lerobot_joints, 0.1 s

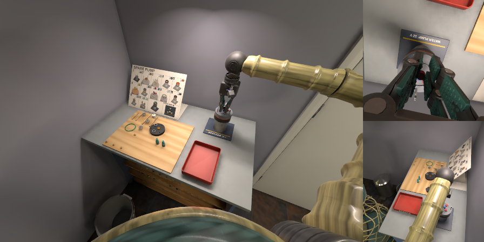R joints 113 67 73 114 -80 -91 -94, 648 -371 1078, 0 0 -100, 65 76 -1, 14. Torso joints 667. Base. Head -13 43. Camera 131 -20 1521, 71 -16 -68, -23 -97 0
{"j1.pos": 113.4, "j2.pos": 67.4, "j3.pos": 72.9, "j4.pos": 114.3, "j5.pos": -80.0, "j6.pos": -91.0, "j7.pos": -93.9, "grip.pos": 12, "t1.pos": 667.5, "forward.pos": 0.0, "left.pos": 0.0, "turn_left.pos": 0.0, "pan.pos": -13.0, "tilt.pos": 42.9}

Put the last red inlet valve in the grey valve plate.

{"j1.pos": 112.7, "j2.pos": 67.6, "j3.pos": 72.1, "j4.pos": 114.7, "j5.pos": -81.0, "j6.pos": -89.7, "j7.pos": -93.9, "grip.pos": 9, "t1.pos": 667.5, "forward.pos": 0.0, "left.pos": 0.0, "turn_left.pos": 0.0, "pan.pos": -13.0, "tilt.pos": 42.9}
